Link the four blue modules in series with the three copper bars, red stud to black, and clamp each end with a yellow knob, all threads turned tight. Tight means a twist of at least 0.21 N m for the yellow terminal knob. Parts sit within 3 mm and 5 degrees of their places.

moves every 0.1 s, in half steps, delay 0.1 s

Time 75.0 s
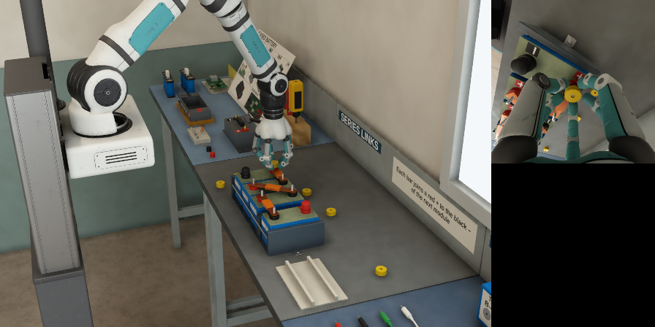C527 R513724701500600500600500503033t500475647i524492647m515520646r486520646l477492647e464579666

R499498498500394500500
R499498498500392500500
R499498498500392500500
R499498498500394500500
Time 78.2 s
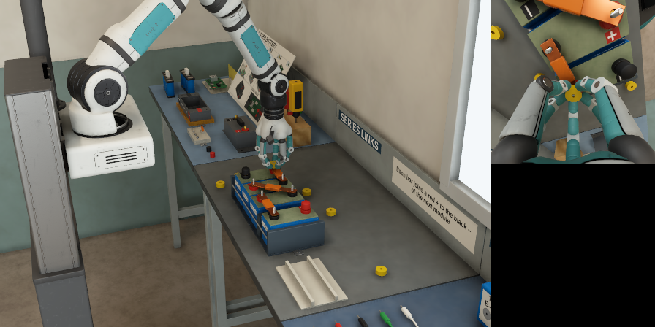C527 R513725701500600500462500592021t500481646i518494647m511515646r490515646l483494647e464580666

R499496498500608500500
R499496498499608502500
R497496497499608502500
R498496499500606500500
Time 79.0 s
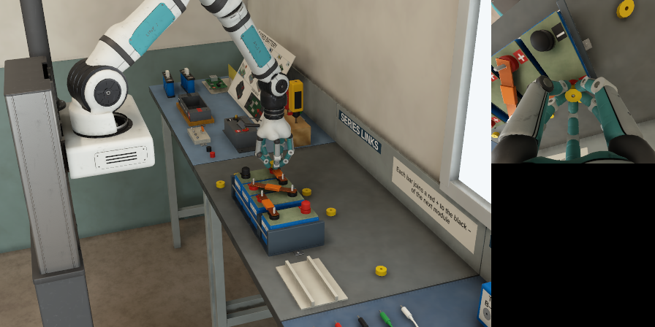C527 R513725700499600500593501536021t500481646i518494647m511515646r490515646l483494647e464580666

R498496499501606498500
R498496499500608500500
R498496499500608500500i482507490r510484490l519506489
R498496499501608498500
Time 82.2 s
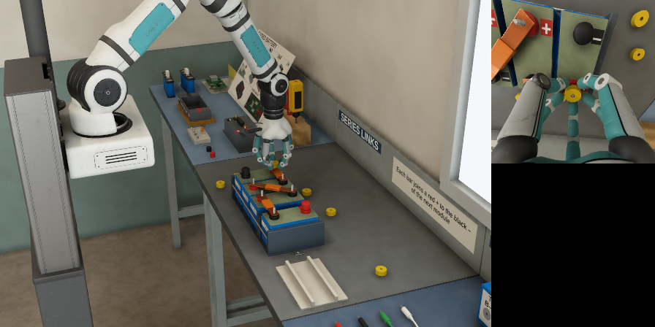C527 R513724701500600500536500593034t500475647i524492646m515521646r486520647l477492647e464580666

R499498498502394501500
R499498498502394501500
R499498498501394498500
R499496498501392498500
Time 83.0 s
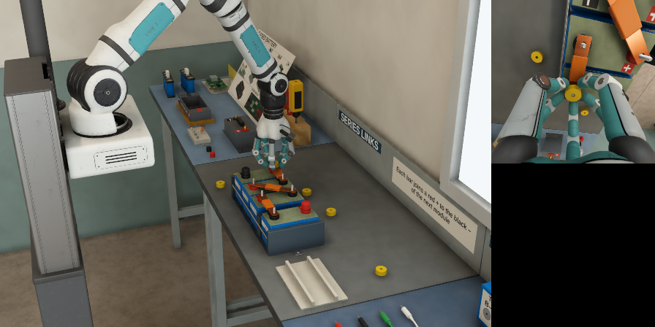C527 R513724701500600500406500535034t500476647i524492646m515521646r486520647l477492647e463579666

R499498498500394500500l505502500
R499498498502424501500t500505500i496501500m498497500r503495499l505502500
R499498498502468501500t500501500i495502500m497496500r504495499l505502500
R499498498500494500500r501499499l505502499
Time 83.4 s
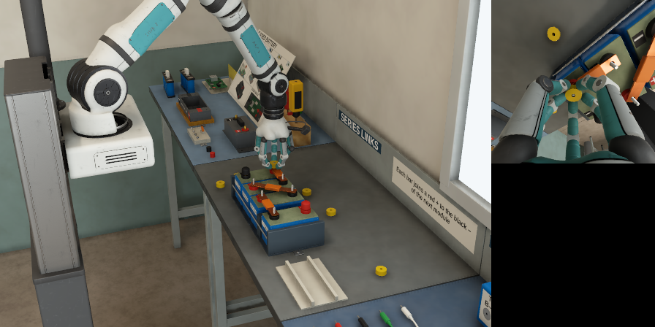C527 R513724701500600500404500472026t500479647i520493647m513518646r488516647l481494647e464580666

Ri499500500m497496500l501500499
Rt500506498i495502497m498496498r504495497l506502497
R499498498500532500500t500511495i488504493m494491494r509489493l512504493
R499498498500574500500t500511495i487504493m493490493r509488493l514505493
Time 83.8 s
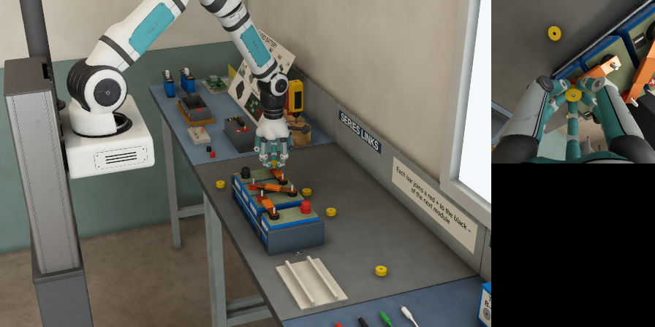C527 R513724701500600500403500474024t500480647i519494647m512516647r488516647l482494647e464580666

R499498498500600500500r508488493
R499496496500606500500t500511495i487505493r507487493l513504493
R499496496500608500500t500513493i484506491m491488491r509485491l516504491
R499496498500608500500t500514492i483506489m490487490r510483489l518505489
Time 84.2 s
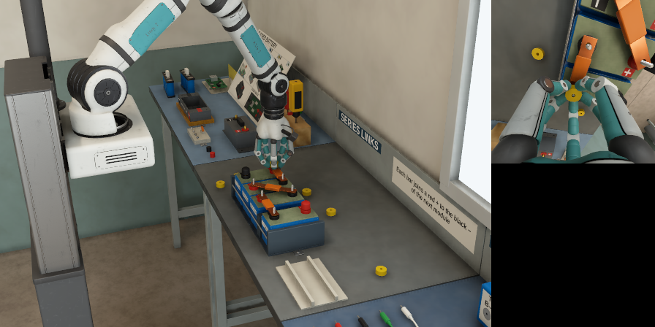C527 R513725701500600500411500545022t500481647i518494646m511516646r489515647l483495647e464580666

R497496497500606500500
R497496497500606500500i483506490
R497496497500608500500t500513493
R497496497500608500500
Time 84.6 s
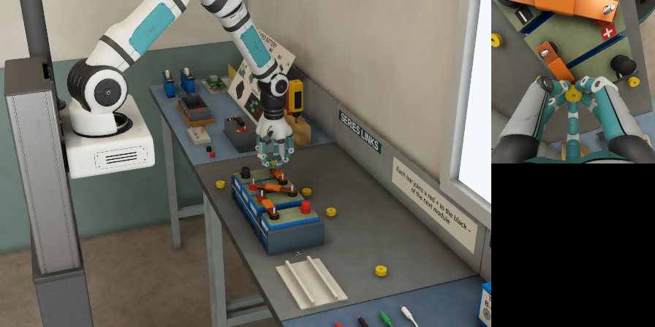C527 R513725701500600500470500595021t500481647i518494646m511516646r489515647l483495646e464580666

R498496499500606500500
R498496499500606500500
R498496499500608500500
R498496499499608502500
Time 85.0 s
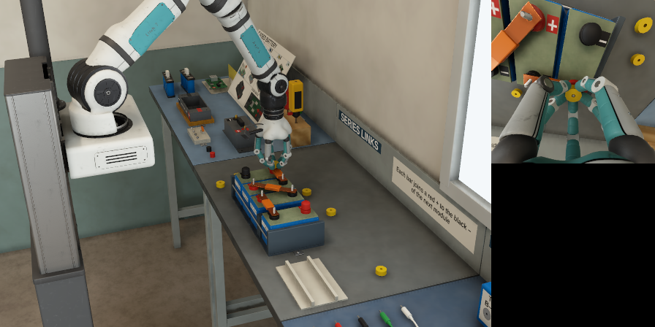C527 R513725700500600500547500588021t500481647i518494646m511516646r489515646l483494646e464579666

R498496499500606500500
R498496499500606500500
R498496499502608501500
R498496499502608501500
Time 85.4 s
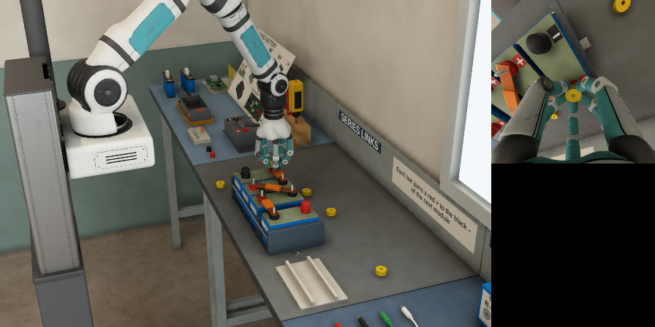C527 R513725700500600499596500529021t500481647i518494646m511516646r489515647l483494646e464580666

R498496499500608500500m492486491r510484490l517506490
R498496499500606500500
R498496499501606498500
R500496500501608498500
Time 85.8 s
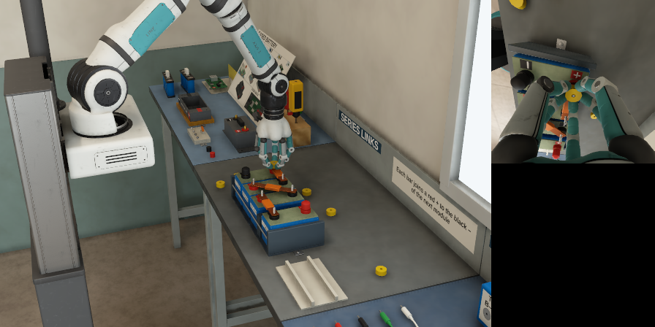C527 R513725700499600500587500452022t500481647i518494646m511516646r489515647l483495646e464580666

R500496500500608500500r509483490
R500496500500608500500
R501496498501608498500
R501494498501606498500
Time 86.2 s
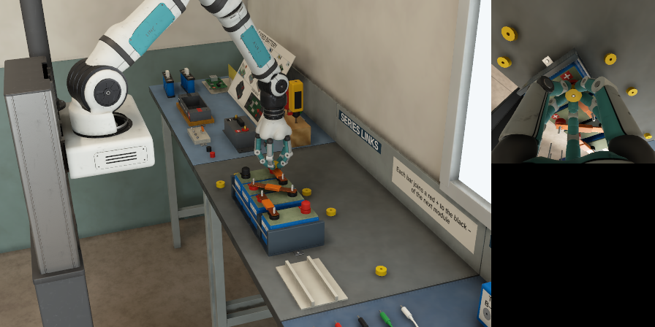C527 R513725701499600499526499403022t500481647i518494646m511516646r489515647l483495646e464580666

R501494498501606498500
R501496498500598500500t500508496i491503495m495492495r505490494l510503494
R499494498500578500500t500501500i499500500m500499500r501499500l501500500
R499494498501542498500t500499500i501500500m500501500r500501500l499500500
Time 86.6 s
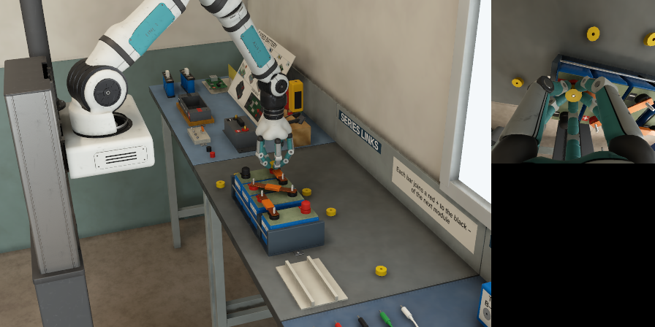C527 R513725701499600500454499411022t500481647i518494646m511516646r489515647l483495646e464580666

R499496498501492498500
R499496498500448500500t500499499i500500499m500500499r499500499l500500499
R499498498500416500500i501500499m501500499r499500499l499500499
R499498498502398501500t500496499i504498499m503502499r497503499l496499499
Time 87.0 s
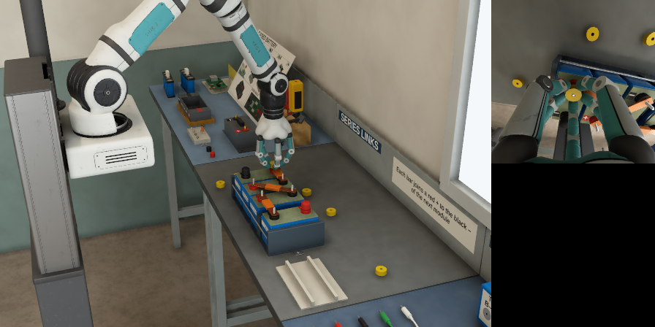C527 R513724701500600500467500405026t500479647i520494646m512518646r488517647l481494647e463579666

R499498498502392501500t500496500i504498500r498504500
R499498496500394500500
R499498498500394500500i501500500r499502500l497499500
R499498498500392500500i500500501m500500501
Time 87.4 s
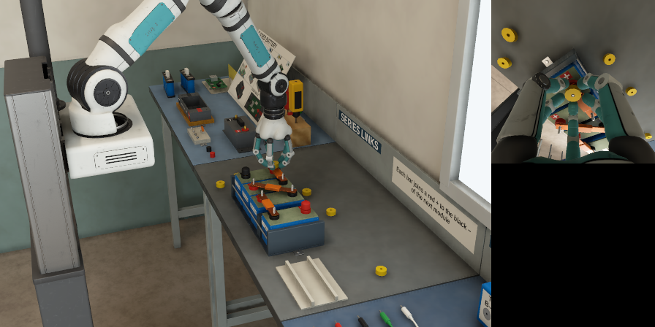C527 R513724701500600500544500410033t500475646i523492646m514520645r486520647l478493646e464579666

R499498498500392500500m500500501
R499498498500394500500l500500501
R499498498500394500500
R499498498500392500500
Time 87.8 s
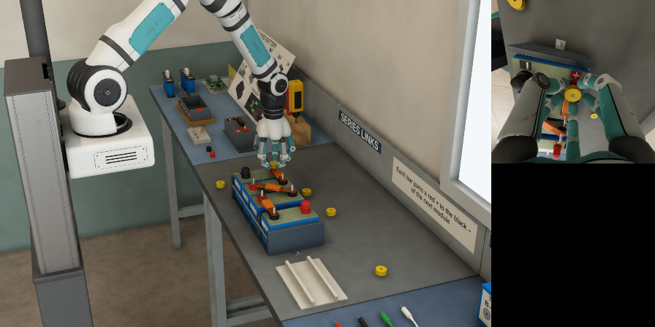C527 R513724701500600500595500469034t500475646i523492647m514520646r485520646l476492647e464579666

R499498498502392501500
R499498498502394501500
R499498496500394500500
R499498498500392500500
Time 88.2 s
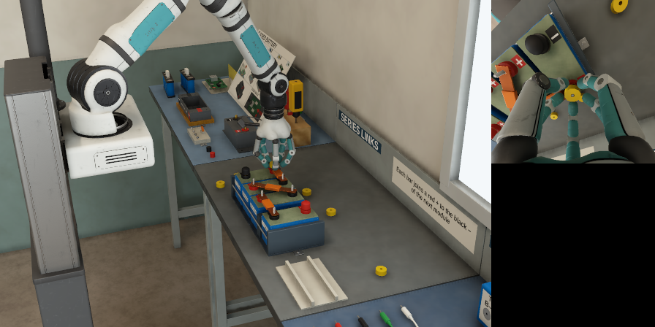C527 R513724701500600500589500546034t500475646i523492647m514520646r485520646l476493647e464579666

R499498498500392500500
R499498498500394500500
R499498498500394500500
R499498498500394500500
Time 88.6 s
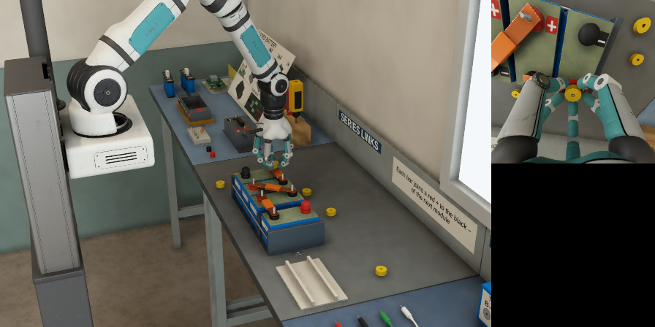C527 R513724701500600500529500596034t500475646i523492647m514520646r485520646l476493647e464580666

R499498498500394500500
R499498498500392500500
R499498498502392501500
R499498498502394501500
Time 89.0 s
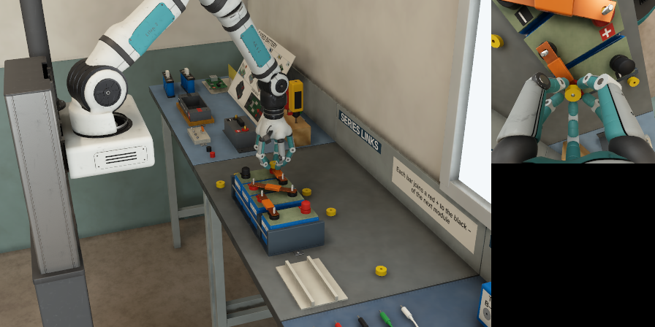C527 R513724701500600500452500587034t500475646i523492647m514520646r485520646l476493647e464580666

R499498498501394498500
R499498498501392498500
R499496498500392500500t500502500i497501500m499499500r501498500l503501500
R499496498500394500500t500505500i495502500m498496500r502496500l506502500
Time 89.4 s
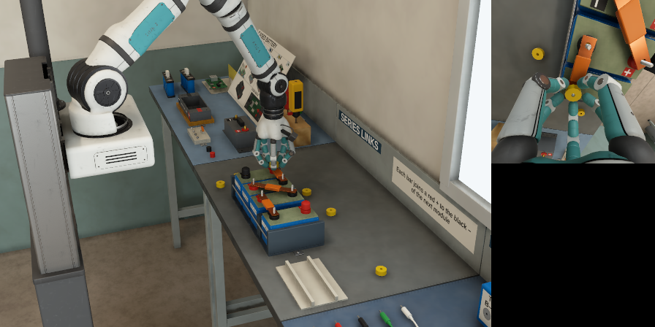C527 R513724701500600500404500527034t500475646i523492647m514520646r485520646l476493647e464579666

R499498498500404500500
R499498498500442500500t500505500i495502499m498496500r503496500l506502499
R499498498502480501500t500501500i494502499m497496500r503496500l506502499
Rt500499500i499500500m498498500r503496500l501500499
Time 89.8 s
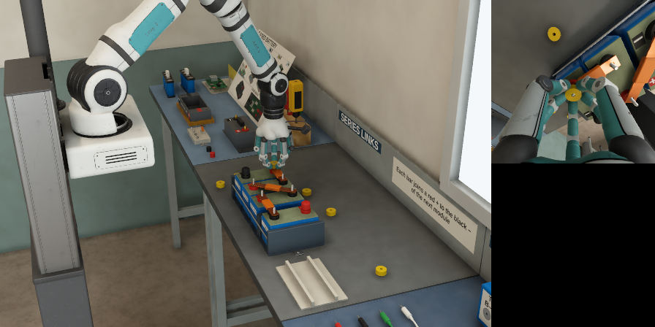C527 R513724701500600500404500472025t500480647i519494647m513517647r487517647l482494647e463579666

R499498498500500500500t500504498i495501497m497496497r503497497l505502497
Rt500509496i488503493m494491494r507491494l512504493
Rt500514493i482506489m490486490r510487490l519507489
R499498498500510500500t500514493i482506489r510486490
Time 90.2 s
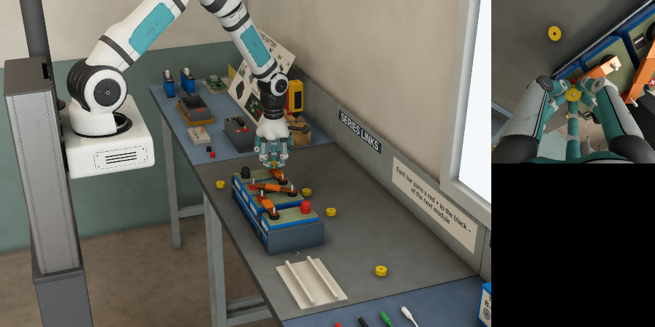C527 R513724701500600500404500471023t500480646i518494646m511516646r489516646l483494647e464580666

R499498498500550500500t500513493m490486490
R499496498500588500500i482505490l518505490
R499496498500604500500
R499496498500606500500r508485491
